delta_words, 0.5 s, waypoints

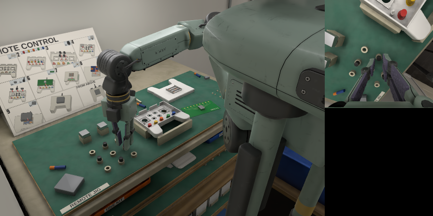R -124 501 613, 0 100 0, 94 0 -33, 20. Base. Camera 551, -1 53 85, 100 1 0

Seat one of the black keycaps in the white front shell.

R down 4 tipaway 0 close 11 B500500500
